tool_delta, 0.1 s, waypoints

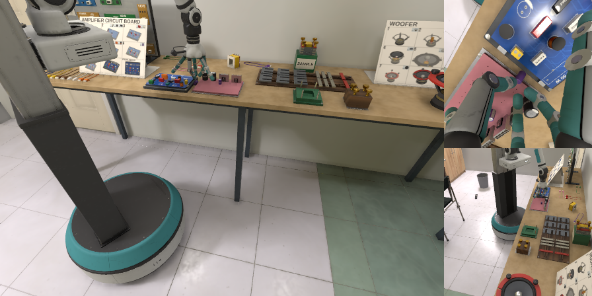R -132 402 1073, 0 100 0, 43 0 90, 19, tips 0 -16 146, 111 -36 131, 11 15 145, -11 15 146, -111 -36 131. Base. Camera 1239, 0 63 78, 100 1 0

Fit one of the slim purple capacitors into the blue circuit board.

R497499508500500528490t500503498i500500499m498497498r502497498l499499499
